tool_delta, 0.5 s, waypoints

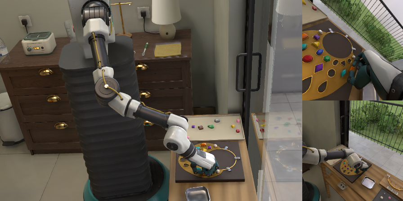R 103 1065 1087, 0 100 0, 100 0 -6, 7, tips 18 31 107, 18 61 108, 6 44 65, -10 41 58, -22 41 52. Base. Camera 1086, -6 54 84, 99 10 0

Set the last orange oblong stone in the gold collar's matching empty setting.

R500500500500500500504t500497500i499504500m500500500r500499500l500500500 B500500500
